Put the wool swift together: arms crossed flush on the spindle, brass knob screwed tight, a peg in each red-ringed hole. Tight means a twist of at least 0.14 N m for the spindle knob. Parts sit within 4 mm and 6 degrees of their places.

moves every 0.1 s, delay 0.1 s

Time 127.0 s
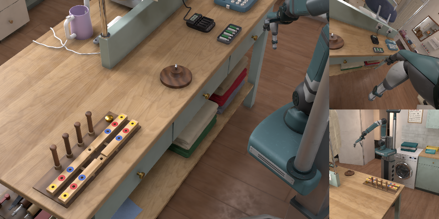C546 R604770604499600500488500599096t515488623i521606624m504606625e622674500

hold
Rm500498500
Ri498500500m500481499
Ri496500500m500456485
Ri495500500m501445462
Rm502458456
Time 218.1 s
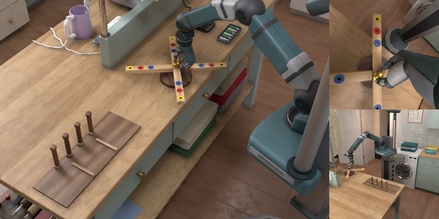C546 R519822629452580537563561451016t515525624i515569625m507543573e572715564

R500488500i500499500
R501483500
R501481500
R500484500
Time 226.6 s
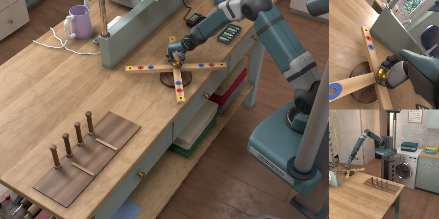C546 R516824630500600501436500577022t510528623i525564625m506566625e577709563

R503502502492520512500
R503502502493519513500
R503502502494519513500t513532487i496485494
R503503501495518513500
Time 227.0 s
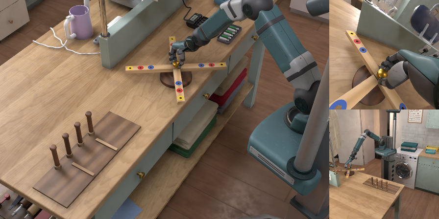C546 R516825631483598493458500591021t510529623i525564625m506566624e578709564

R503503501495517513500t515532487i496484494
R504503500496516514500
R504504500497515513500
R503504500498510509500t519532487i497482493m499483493
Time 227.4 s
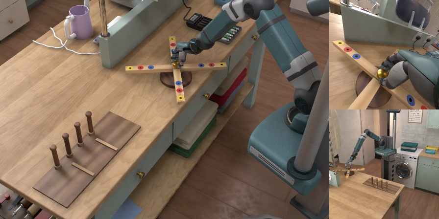C546 R516824631464593493479499598022t507529622i524566625m506567625e578708564

hold
Rt519532487
hold
hold
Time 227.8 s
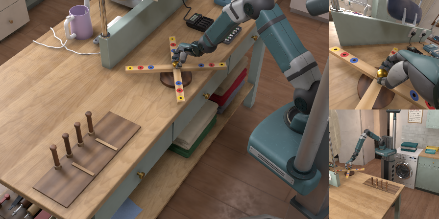C546 R516825631458591494484499599022t513528623i524565625m506567624e578709564

R502501500t505517495i498491498m500491498
R502500500t496500499i500501500m500500501
R502498500t496498499i500503500m500502500
R502497500t498497500i500504500m500504500
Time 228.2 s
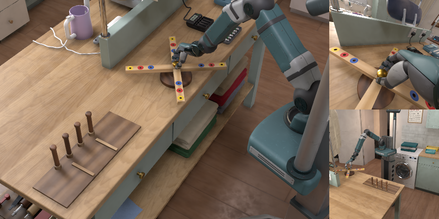C546 R516825631458591494485499599026t513526623i524566625m506568625e578708564

R501494500t500490500i500510500m500511500
R501490500t501489500i499512500m500512500
R500486500t502492500i499508500m500506500
R500485500t502498500i500502500
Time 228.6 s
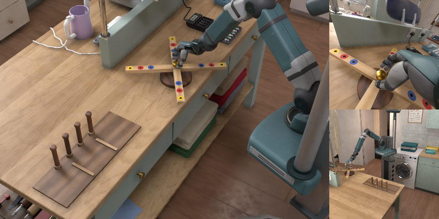C546 R517821631458591494485500599048t514516623i524578625m507579625e580706562

R500488500t501500501m500498501
R500491500
hold
Rt500501500
